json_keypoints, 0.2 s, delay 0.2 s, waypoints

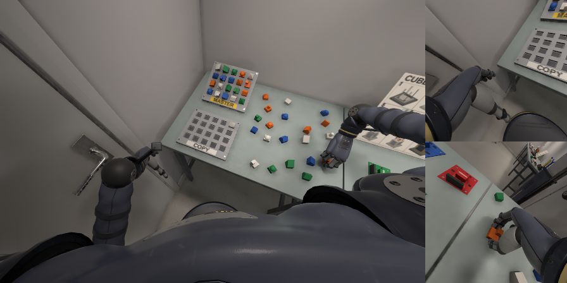R 275 -556 20, 0 0 -100, -83 55 0, 28, tips 15 25 124, 24 68 125, 6 68 125, -10 40 66, -21 39 60. L 355 154 93, -5 -32 -94, -91 -37 17, 96, tips 15 12 123, 21 -106 124, 4 -106 125, -13 -107 122, -28 -104 102. Base. Camera 114 -11 652, 47 -8 -88, -17 -99 0
{"right": {"points": [275.4, -556.5, 139.7, 295.2, -569.6, 19.7, 255.6, -543.2, 19.7], "thumb": [15.0, 25.1, 123.8], "index": [24.0, 68.0, 125.2], "middle": [6.3, 67.6, 125.1], "ring": [-10.2, 39.9, 65.8], "little": [-21.1, 39.4, 59.6]}, "left": {"points": [360.7, 192.5, 206.2, 302.0, 132.4, 102.7, 408.1, 174.9, 82.8], "thumb": [15.0, 12.0, 123.1], "index": [21.1, -105.7, 124.2], "middle": [4.0, -106.2, 125.3], "ring": [-12.6, -106.9, 121.5], "little": [-28.2, -104.4, 102.2]}, "base": [0.0, 0.0, 0.000]}

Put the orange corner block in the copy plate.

{"right": {"points": [275.6, -556.0, 144.5, 288.0, -564.2, 24.5, 263.2, -547.7, 24.5], "thumb": [16.0, 35.3, 122.1], "index": [23.1, 62.3, 124.3], "middle": [6.4, 61.7, 123.4], "ring": [-10.4, 40.9, 63.8], "little": [-21.2, 39.4, 57.6]}, "left": {"points": [361.5, 192.2, 206.4, 302.2, 133.0, 102.7, 408.6, 174.8, 82.9]}, "base": [-0.2, 0.0, 0.000]}
